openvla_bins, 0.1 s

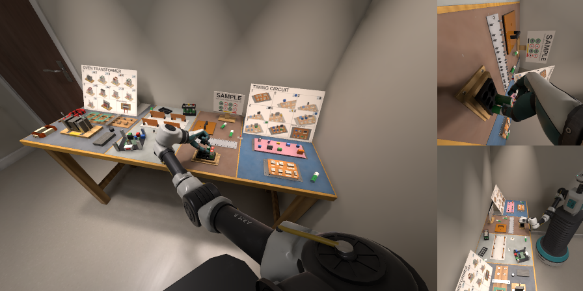R -54 12 732, 72 60 36, 19 -66 73, 15, tips 15 26 125, 15 68 126, 6 43 74, -10 41 64, -21 39 60. Base. Head -30 38. Camera 566, 4 -74 -67

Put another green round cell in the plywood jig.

128 126 126 128 128 128 39 128 128 128 128 128 128 128 128 128 128 128 128 128 128 128 128 128 128 128 128
